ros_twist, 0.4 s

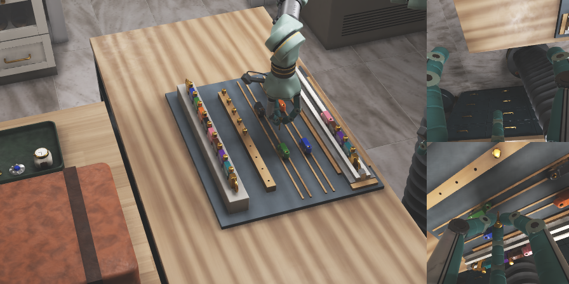R 508 -347 985, 1 0 -100, -99 -14 -1, 7, tips 0 -11 146, 10 6 146, -11 6 146. L 519 152 1176, 0 0 -100, 0 -100 0, 142, tips 0 82 147, 71 -41 147, -71 -41 147. Base. Camera 1487 592 2136, -46 -57 -67, -77 64 -2

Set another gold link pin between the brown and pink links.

right_twist: {linear: {x: -0.201, y: 0.083, z: 0.026}, angular: {x: 0.00, y: 0.00, z: 0.00}}
right_gripper: {position: 0.000}
right_thumb: {thumb_x: 0.000, thumb_y: 0.000, thumb_z: 0.000}
right_index: {index_x: 0.000, index_y: 0.000, index_z: 0.000}
right_middle: {middle_x: 0.000, middle_y: 0.000, middle_z: 0.000}
left_twist: {linear: {x: 0.000, y: 0.000, z: 0.000}, angular: {x: 0.00, y: 0.00, z: 0.00}}
left_gripper: {position: 0.142}
left_thumb: {thumb_x: 0.000, thumb_y: 0.000, thumb_z: 0.000}
left_index: {index_x: 0.000, index_y: 0.000, index_z: 0.000}
left_middle: {middle_x: 0.000, middle_y: 0.000, middle_z: 0.000}
cmd_vel: {linear: {x: 0.000, y: 0.000}, angular: {z: 0.000}}
